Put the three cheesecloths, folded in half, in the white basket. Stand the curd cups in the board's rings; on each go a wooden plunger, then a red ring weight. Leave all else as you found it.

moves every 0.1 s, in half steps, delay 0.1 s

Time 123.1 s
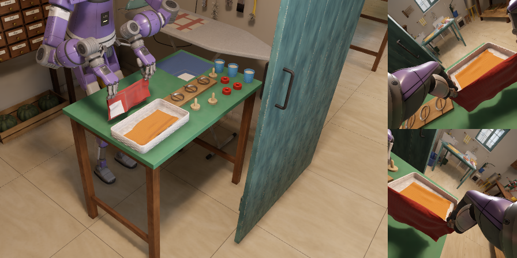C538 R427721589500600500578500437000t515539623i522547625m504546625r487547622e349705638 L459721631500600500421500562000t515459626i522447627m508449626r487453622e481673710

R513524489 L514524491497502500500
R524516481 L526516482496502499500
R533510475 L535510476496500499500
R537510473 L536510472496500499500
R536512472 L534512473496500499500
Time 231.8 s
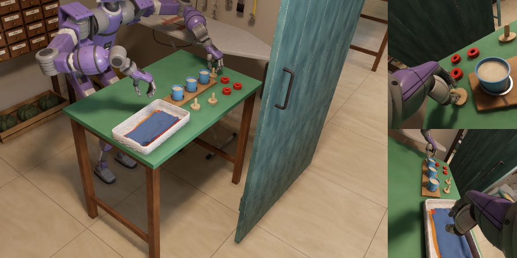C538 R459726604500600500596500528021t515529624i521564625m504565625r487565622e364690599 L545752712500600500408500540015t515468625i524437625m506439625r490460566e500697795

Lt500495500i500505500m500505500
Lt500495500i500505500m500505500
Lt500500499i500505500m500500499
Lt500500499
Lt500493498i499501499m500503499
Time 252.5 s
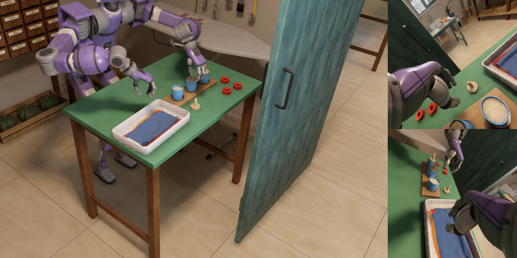C538 R459726604500600499596500528021t515529624i521564625m504565625r487565622e364689599 L517729647500600501429500571031t515477624i524430625m507430625r490460566e511703736

L506522458498504499500
L505528459500504500500e492506474
L504532464500506500500e492506477
L506536472e492510484
L503540482498502499500
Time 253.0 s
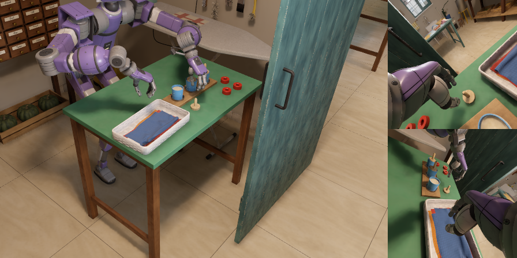C538 R459726604500600499596500528021t515529624i521564625m504565625r487565622e364690599 L518734637500600501432499573031t515477624i524430625m507430625r490460566e509704728

L501544488498502499500
L500548493
L501546496
L500540500
L502528501
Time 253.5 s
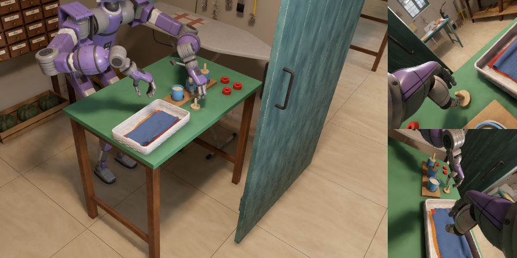C538 R459726604500600500596500528021t515529624i521564625m504565625r487565622e364689599 L519747633500600500434500575031t515477624i524430625m507430625r490460566e506709726

L502522501
L500512500
hold
hold
Lt500498500i500502500m500502500
Lt500496500i500504500m500505500
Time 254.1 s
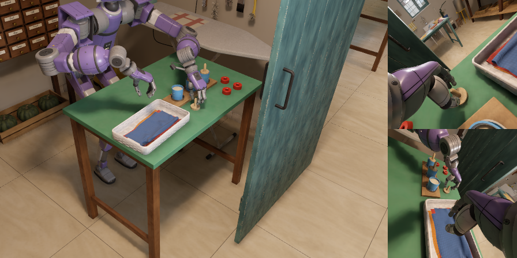C538 R459726604500600500596500528021t515529624i521564625m504565625r487565622e364689599 L519752633500600500434500575031t515477624i524430625m507430625r490460566e506712727

Lt500496500i500504500
Lt500496500i500505500m500505500
Lt500496500i500505500m500505500
Li500505500m500505500
Lt500496500i500505500m500505500
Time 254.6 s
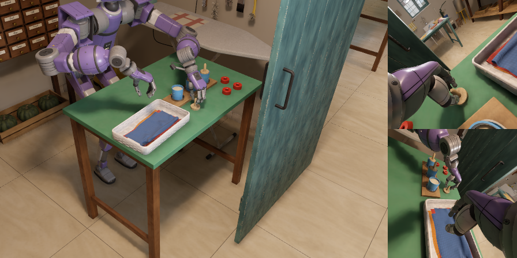C538 R459726604500600500596500528021t515529624i521564625m504565625r487565622e364689599 L519752633500600500434500575018t515471624i524437625m507438625r490460566e506712727

Li500505500m500505500
Lt500496500i500505500m500505500
Lt500496500i500505500m500505500
Lt500496500i500505500m500505500
Lt500499500i499501500m500501500
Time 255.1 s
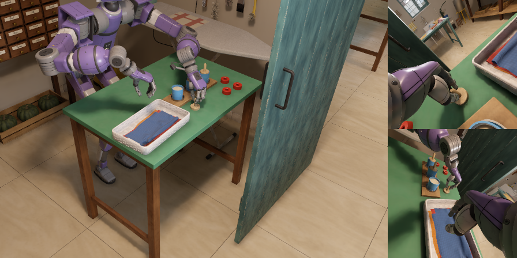C538 R459726604500600500596500528021t515529624i521564625m504565625r487565622e364689599 L519752633500600500434500575008t515467625i524444626m507444626r490460566e506712727

Lt500494498i499502498m499502498r500500499
Lt501490497i499504498m499503497r500500497
Lt501491497
Li499505499m500504499r500500497
Lt500494498m500503499r500500497
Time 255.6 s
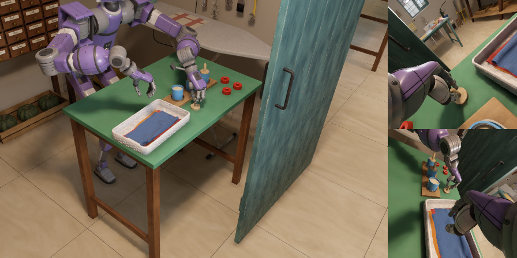C538 R459726604500600500596500528021t515529624i521564625m504565625r487565622e364689599 L519752633500600500434500575006t515465624i524444626m506445625r490460563e506712727

Lt500495499m500502500
Lr500500497
Lr500499498
hold
hold
L500488500
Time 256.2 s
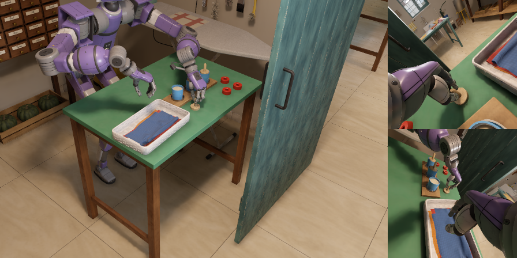C538 R459726604500600500596500528021t515529624i521564625m504565625r487565622e364689599 L519752633500600500434500575006t515466624i524445626m506446625r490459559e506712727

L500472500
L500458500
L499450502499502502500e511472498
L495446504
L491446506
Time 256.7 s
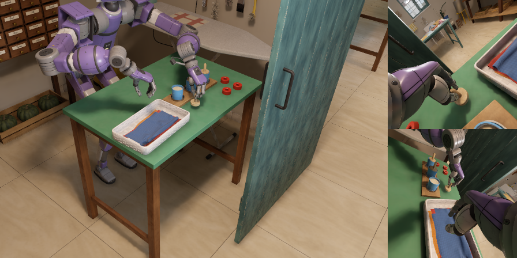C538 R459726604500600500596500528021t515529624i521564625m504565625r487565622e364690599 L519745633500600500434500575006t515466624i524445626m506446625r490459559e507708727

L483446510
L477452515
L470462520500498500500
L465474524502496501500
L458480527502496501500
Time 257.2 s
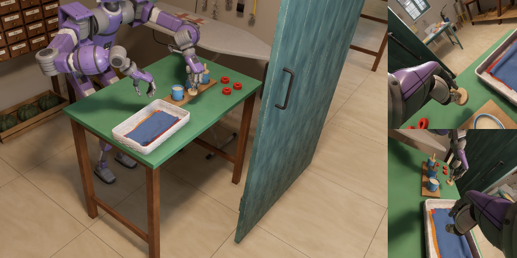C538 R459726604500600500596500528021t515529624i521564625m504565625r487565622e364690599 L514731637500600499434501575006t515466624i524445626m506446625r490459559e509703728

L454484529500496500500
L452492532
L455498531e502500511
L460504528t501492498m500502499r500499499e501498508
L466506522502500501500t500493498
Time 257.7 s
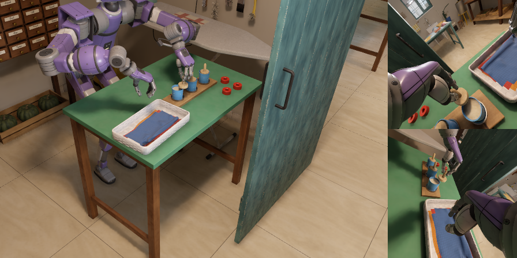C538 R459726604500600500596500528021t515529624i521564625m504565625r487565622e364690599 L503728644500600499432501573006t515466624i524445626m506446625r490459559e510704731

L478514516t500494498
L489516509
L494512505
hold
hold
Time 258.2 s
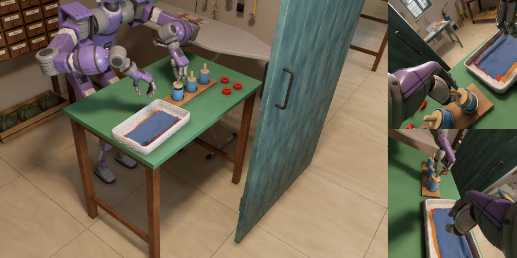C538 R459726604500600500596500528021t515529624i521564625m504565625r487565622e364690599 L497730649500600500432500573006t515466624i524445626m506446625r490458558e510705733

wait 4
L500502500
L501504498
L501506498500498500500
L500506500
L500508500
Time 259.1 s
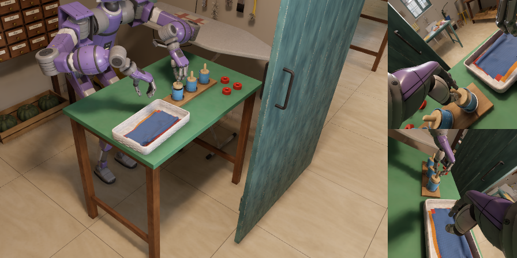C538 R459726604500600500596500528021t515529624i521564625m504565625r487565622e364690599 L497731648500600500432500573006t515466624i524445626m506446625r490458558e510706733

L500508500
L500508500
L500508500
L500510500
L500508500
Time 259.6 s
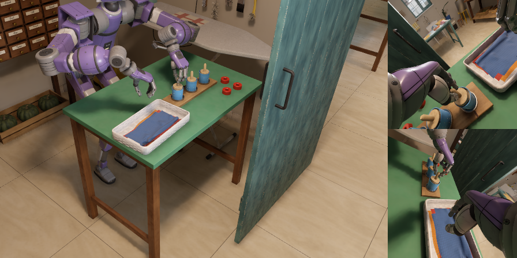C538 R459726604500600500596500528021t515529624i521564625m504565625r487565622e364690599 L497733648500600500431500573006t515466624i524445626m506446625r490458558e509707733

L500506500
L500504500
L500504500
hold
hold
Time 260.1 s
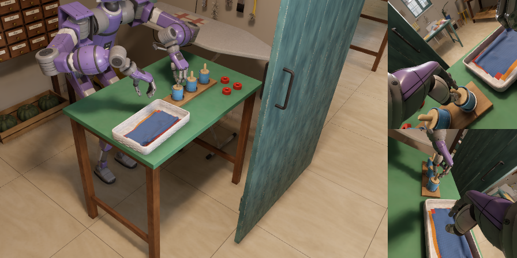C538 R459726604500600500596500528021t515529624i521564625m504565625r487565622e364690599 L497735648500600500431500573006t515466624i524445626m506446625r490458558e509708733

L500500500
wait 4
Lt502494498
Lt501496499i499503499m500501500
Lt500499500i500501500m500501500
Lt500501500i500499500m500499500
Lt500501500i500498500m500498500
Lt500502500i500498500m500497500
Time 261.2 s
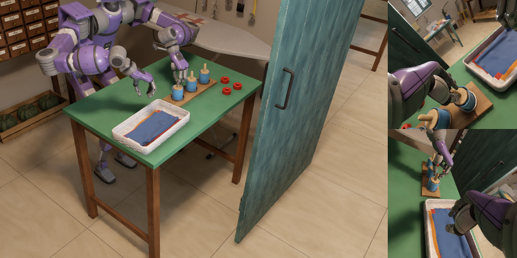C538 R459726604500600500596500528021t515529624i521564625m504565625r487565622e364690599 L497735648500600500431500573007t515467624i524445626m506446625r490458558e509708733

Lt500502500i500497500m500497500
Lt500506500i500491500m500491500r500501502
Lt500510500i500487500m500487500r500501505
Lt500507500i500490500r500501505
Lt500503500r500501505
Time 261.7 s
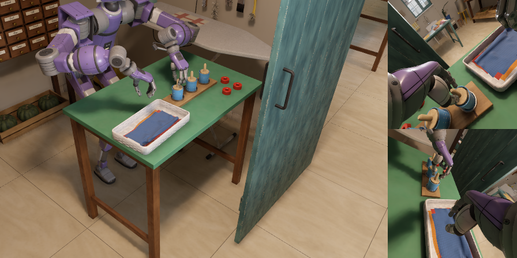C538 R459726604500600500596500528021t515529624i521564625m504565625r487565622e364690599 L497735648500600500431500573023t515474624i524435626m506436625r490459560e509708733

hold
Lr500501502
hold
Lr500500501
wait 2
L500484500t500503500i500497500m500497500
L503468500t500509500i500491500m500491500
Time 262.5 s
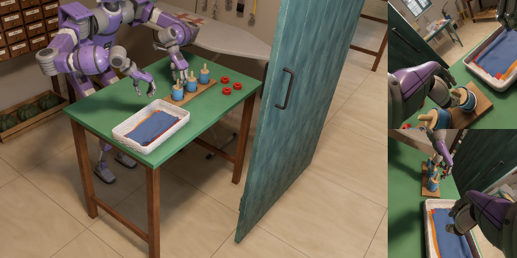C538 R459726604500600500596500528021t515529624i521564625m504565625r487565622e364690599 L497735648500600500431500573032t515477624i524430626m506430625r490460566e509708733

L508460499t500514500i500486500m500486500
L517460497500498500500
L538470496
L555482496500496500500
L560492502
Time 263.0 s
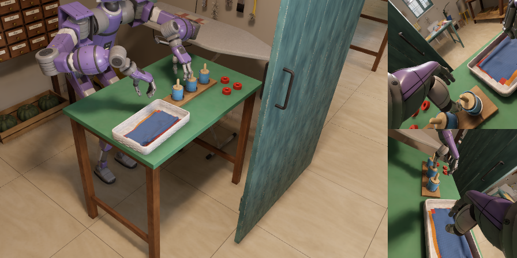C538 R459726604500600500596500528021t515529624i521564625m504565625r487565622e364690599 L499726648500600500431500572058t515490624i524417626m506417625r490460566e510703732

L560498506500496500500
L560502509500496500500
L559504514500494500500
L560504516e506492526
L559504518500496497500
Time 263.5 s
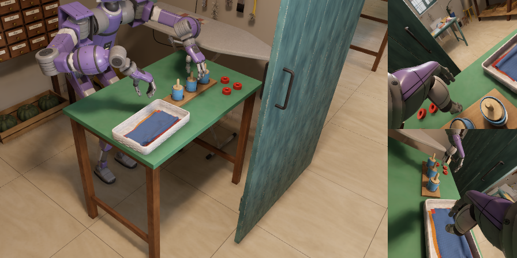C538 R459726604500600500596500528021t515529624i521564625m504565625r487565622e364690599 L517725649499600500428499569060t515491624i524416626m506416625r490460566e511702737

L559504521498496499500
L558506523500496500500
L555506523500496500500
L552508523500496500500
L552512528500494500500
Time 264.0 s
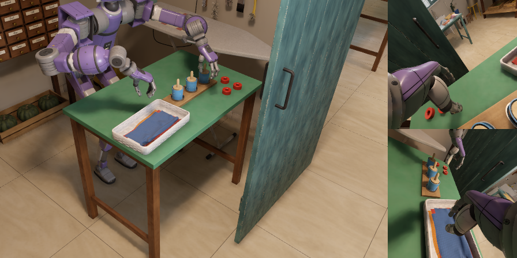C538 R459726604500600500596500528021t515529624i521564625m504565625r487565622e364689599 L533726655500600500425500567060t515491624i524416626m506416625r490460566e512701743

L555514530
L552518531498496499500
L551522532498496499500
L548526530501496498500e501500523
L546528529501496498500
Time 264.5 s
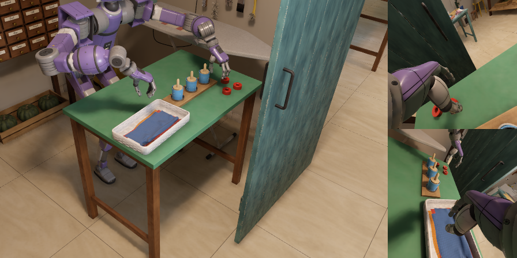C538 R459726604500600500596500528021t515529624i521564625m504565625r487565622e364689599 L546730662500600500423500564060t515491624i524416626m506416625r490460566e512702750

L543530526500496500500
L538534526500496500500
L535542523500496500500
L531548518
L521548513500498500500
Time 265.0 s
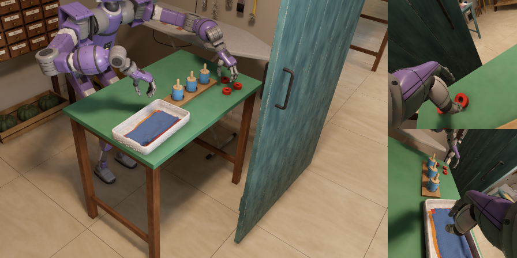C538 R459726604500600500596500528021t515529624i521564625m504565625r487565622e364690599 L558740670500600500420500561060t515491624i524416626m506416625r490460566e512704754

L510546507
L503536502
L502528501
hold
L498506499
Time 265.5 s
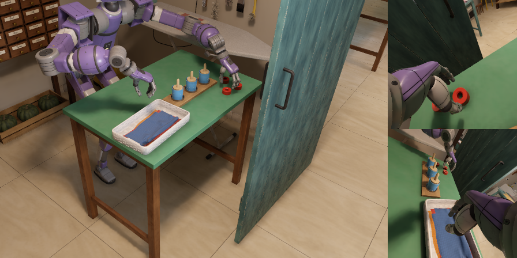C538 R459726604500600500596500528021t515529624i521564625m504565625r487565622e364690599 L561751672500600500420500560060t515491624i524416626m506416625r490460566e511708755

hold
hold
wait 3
L500504500
L500508500
L500516500498500499500
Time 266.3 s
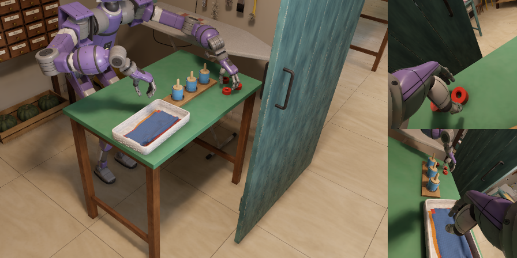C538 R459726604500600500596500528021t515529624i521564625m504565625r487565622e364690599 L561752671500600500420500560060t515491624i524416626m506416625r490460566e511708755

L501520498
L500520500
L500520500
L500518500500498500500
L500518500
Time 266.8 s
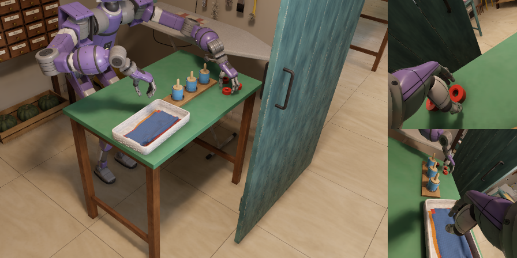C538 R459726604500600500596500528021t515529624i521564625m504565625r487565622e364690599 L561756671500600500420501560060t515491624i524416626m506416625r490460566e510711755

L500514500
L500510500
hold
hold
hold
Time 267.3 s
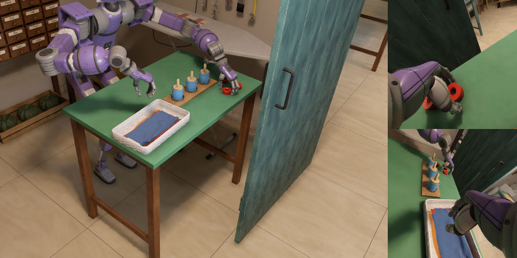C538 R459726604500600500596500528021t515529624i521564625m504565625r487565622e364690599 L561759671500600500419500559060t515491624i524416626m506416625r490460566e509712754

Lt500493500i499504500m500505500
hold
Lm500505500
Lt500496500i500505500m500505500
Lt500496500m500505500
Li500505500m500505500
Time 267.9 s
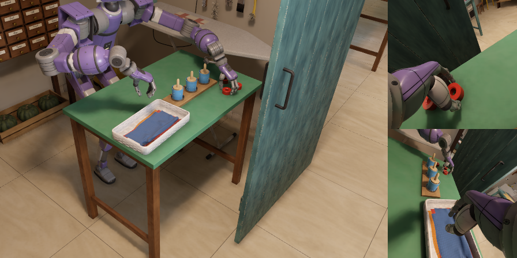C538 R459726604500600500596500528021t515529624i521564625m504565625r487565622e364690599 L561759671500600500419501559047t515484624i523421626m506423625r490460566e509712754

Lt500502500i500506500m500505500
Lt500502500i500506500m500501500
Lt500498500i500502500
Lt501491499i500504499m500503499r500500499
Lt501485498i499506498m500506498r500500497
Lt501483497i499509498m500508498
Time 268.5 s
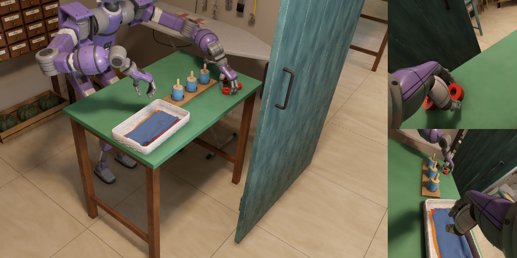C538 R459726604500600500596500528021t515529624i521564625m504565625r487565622e364690599 L561759671500600500419501559043t515484625i524426626m506426625r490460566e509712754

Lr500500497
Lt501483497i499510498m500508498r500500497
hold
Lr500500497
hold
Lr500499497
hold
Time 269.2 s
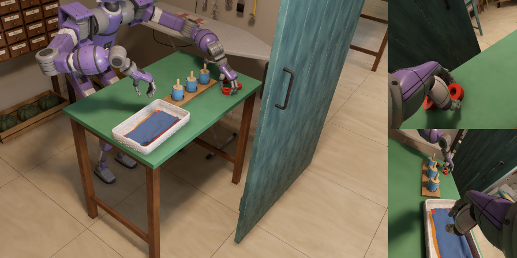C538 R459726604500600500596500528021t515529624i521564625m504565625r487565622e364690599 L561759671500600500419500559041t515483624i523427625m506427625r490460559e509712754

L500492500
L500478500r500499498e506484502
L500460500500502500500
L500448500
L495442496502502501500
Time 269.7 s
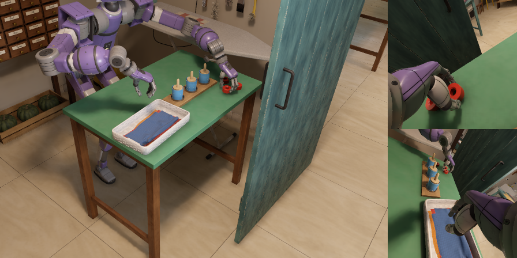C538 R459726603500600500596500528021t515529624i521564625m504565625r487565622e364690599 L561757671500600500420500559041t515483624i523427625m506427625r490458557e510709755

L485440489
L474446481500504500500
L466450475
L461454472500504500500
L460460470
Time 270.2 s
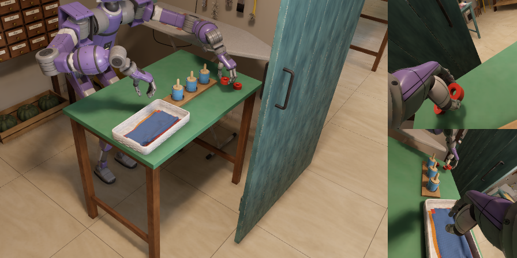C538 R459726604500600500596500528021t515529624i521564625m504565625r487565622e364690599 L556741668500600500421500562041t515483624i523427625m506427625r490458556e512705753

L458466472500504500500
L458470472500504500500
L457472471500504500500e503488480
L452474467502504501500e502488477
L452476467502506501500e502490474
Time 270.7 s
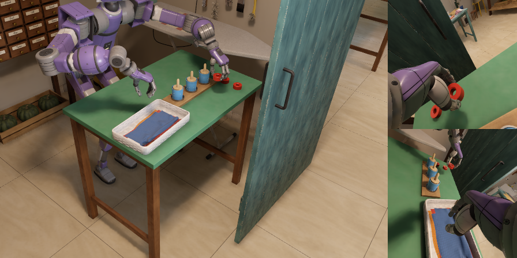C538 R459726604500600500596500528021t515529624i521564625m504565625r487565622e364690599 L545732660500600500423500564041t515483624i524427625m506427625r490458556e512702748

L449480468
L449480468499504502500
L450482471499506502500
L447484474500506500500
L446488475500504500500
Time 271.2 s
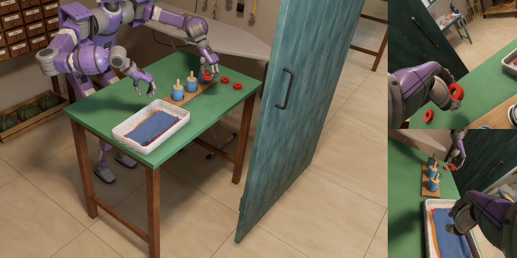C538 R459726604500600500596500528021t515529624i521564625m504565625r487565622e364690599 L531727652500600500426500568041t515483624i524427625m506427625r490458556e512701741

L447492478500504500500
L446494483500504500500
L442494487500504500500
L439496492500504500500e496498485
L436496496500504500500e496500485
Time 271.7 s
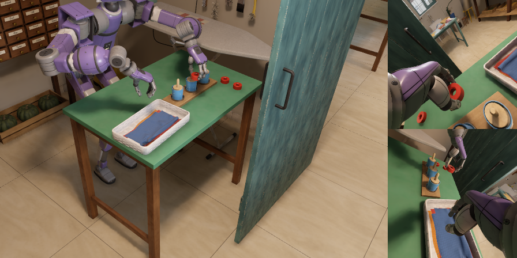C538 R459726604500600500596500528021t515529624i521564625m504565625r487565622e364690599 L517725647500600500429500570041t515483624i524427625m506427625r490458556e511702735

L438496500500504500500e496502485
L442500505502504501500e497504488
L451502506e498504493
L460506508e498506496
L470508508500502500500
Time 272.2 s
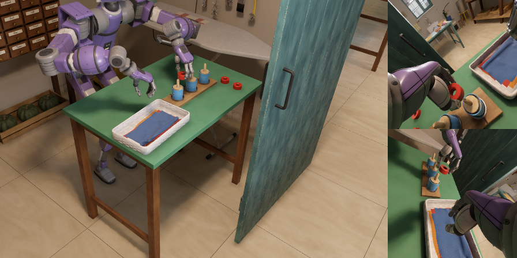C538 R459726603500600500596500528021t515529624i521564625m504565625r487565622e364689599 L502725647500600500431500573041t515483624i524427625m506427625r490458556e510702731

L481508506
hold
hold
hold
hold
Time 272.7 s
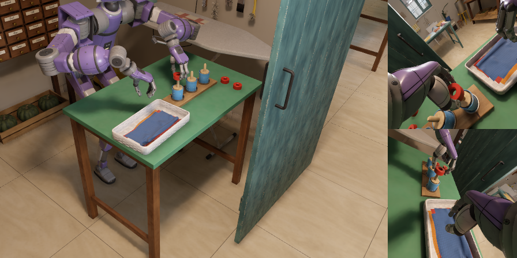C538 R459726604500600500596500528021t515529624i521564625m504565625r487565622e364689599 L496727648500600500432500573041t515483624i524427625m506427625r490458556e510704731

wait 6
L500502500
L500506500500498500500
L500508500
L500508500
L500510500
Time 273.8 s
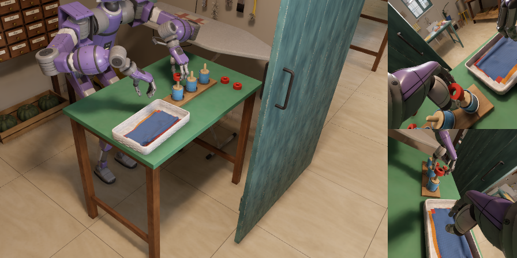C538 R459726603500600500596500528021t515529624i521564625m504565625r487565622e364689599 L497728648500600500431500573041t515483624i524427625m506427625r490458556e510704731

L500510500
L499510502
L499510502
L500508500
L500508500
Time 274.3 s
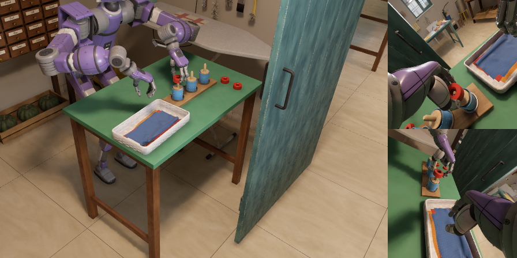C538 R459726604500600500596500528021t515529624i521564625m504565625r487565622e364689599 L496731648500600500431500573041t515483624i524427625m506427625r490458556e509706732

L500510500
L500510500
L500510500
L500508500
L500508500
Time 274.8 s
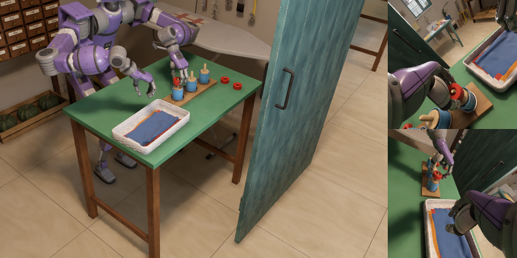C538 R459726604500600500596500528021t515529624i521564625m504565625r487565622e364689599 L496734648500600500431500573041t515483624i524427625m506427625r490458556e509707733

L500508500
L500510500t503483497i499509499r499499500
L500510500
L500510500
L500510500
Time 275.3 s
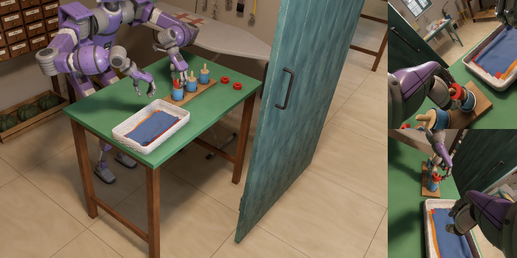C538 R459726604500600500596500528021t515529624i521564625m504565625r487565622e364689599 L497737648500600500431500573041t516483624i524427626m506427625r489457556e509709733

L500508500
L500508500
L499508502t500483497
L499506502
L500498500
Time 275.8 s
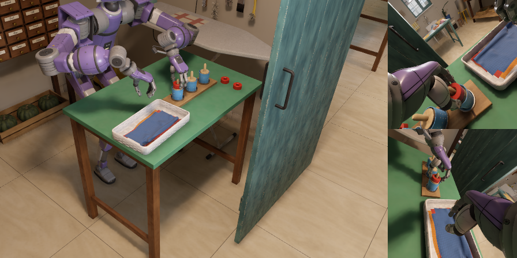C538 R459726604500600500596500528021t515529624i521564625m504565625r487565622e364689599 L496739648500600500431500573041t516483624i524427626m506427625r489457556e508710734

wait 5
L500500500t501487498i500507499m500506499
Lt500496500i500502500m500502500
Lt500501500i500499500m500499500
Lt500501500i499499500m500499500
Lt500501500i500498500m500498500
Lt500502500i500497500m500498500
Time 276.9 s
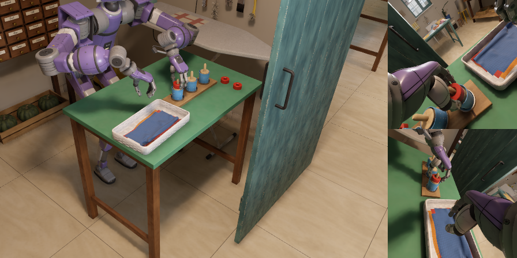C538 R459726604500600500596500528021t515529624i521564625m504565625r487565622e364689599 L497739648500600500431500573044t515485625i523425626m506426626r489457556e508710734

Lt500505500i500493500m500494500r500501501
Lt500508500i500490500m500491500r500501505
Lt500505500i500493500r501503507
Lt500502500r501502507
Lr500501505
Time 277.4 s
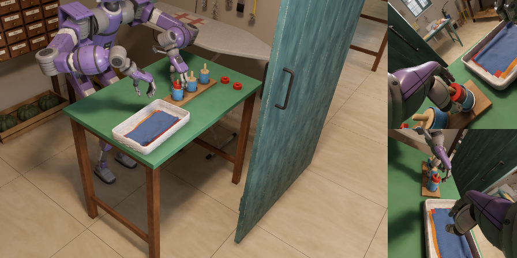C538 R459726604500600500596500528021t515529624i521564625m504565625r487565622e364689599 L497739648500600500431500573061t515491625i524416626m506416626r490459562e508710734

Lr500500503
hold
Lr500500501
Li500500499
L500498500
L500484500
L500466500
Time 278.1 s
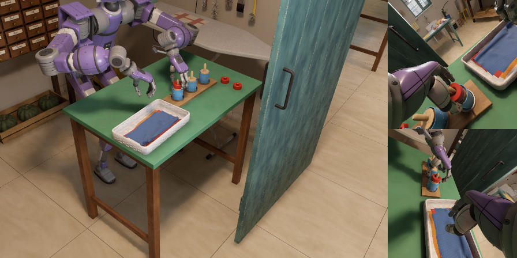C538 R459726604500600500596500528021t515529624i521564625m504565625r487565622e364689599 L497738648500600500431500573061t515491625i524416625m506416626r490460566e508710734

L499454502
L503450500499500502500
L523456499499498502500
L544468500500494500500
L556482504500492500500
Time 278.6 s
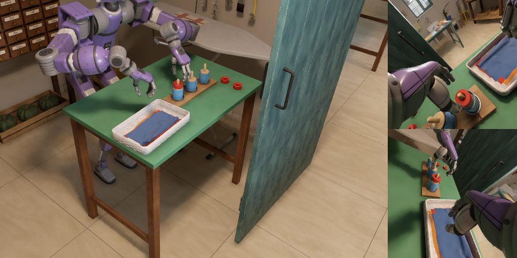C538 R459726604500600500596500528021t515529624i521564625m504565625r487565622e364689599 L500727648500600499430500572061t515491625i524416625m506416626r490460566e509705732

L559492508500492500500
L559498514500494500500
L558500515500494500500
L559502518500494500500e507490528
L558504523500494500500
